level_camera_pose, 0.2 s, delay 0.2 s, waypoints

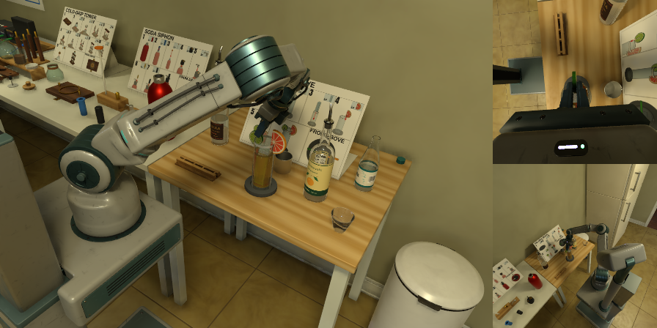R 67 570 992, -34 92 22, 55 0 83, 7. Base. Camera 774, 3 57 82, 100 -4 0
R517643498466592522555500583007 B500500500

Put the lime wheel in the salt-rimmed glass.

R517643498466591522555500584007
